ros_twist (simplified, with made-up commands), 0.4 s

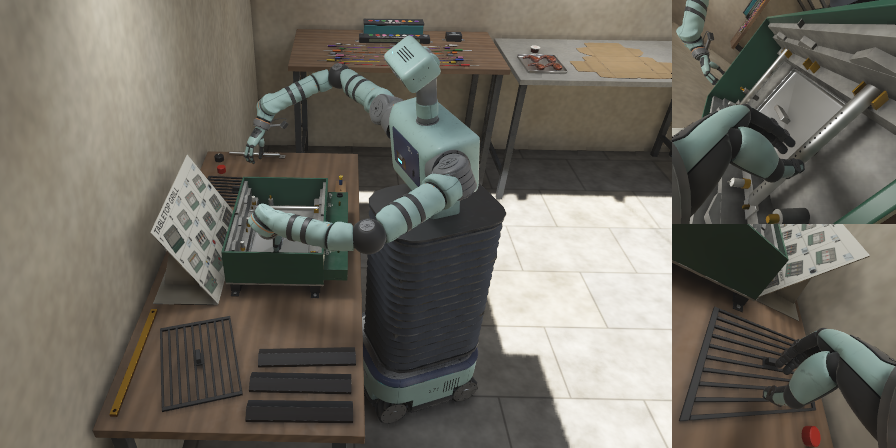R 488 -482 114, 0 0 -100, 84 54 0, 27, tips 12 20 105, 17 59 105, 3 60 105. L 548 59 106, 0 1 -100, 34 94 1, 18, tips 13 -23 105, 18 -53 106, 4 -53 105. Base. Camera 825 1362 1176, -27 -76 -59, -94 33 1

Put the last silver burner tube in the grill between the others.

right_twist: {linear: {x: -0.021, y: -0.115, z: -0.037}, angular: {x: 0.01, y: 0.00, z: -1.33}}
right_gripper: {position: 0.027}
right_thumb: {thumb_x: 0.000, thumb_y: 0.000, thumb_z: 0.000}
right_index: {index_x: 0.000, index_y: 0.000, index_z: 0.000}
right_middle: {middle_x: 0.000, middle_y: 0.000, middle_z: 0.000}
left_twist: {linear: {x: 0.020, y: 0.084, z: 0.163}, angular: {x: 0.01, y: -0.01, z: 0.29}}
left_gripper: {position: 0.027}
left_thumb: {thumb_x: 0.000, thumb_y: 0.006, thumb_z: 0.000}
left_index: {index_x: 0.000, index_y: -0.015, index_z: 0.000}
left_middle: {middle_x: 0.000, middle_y: -0.008, middle_z: 0.000}
cmd_vel: {linear: {x: 0.000, y: 0.000}, angular: {z: 0.000}}
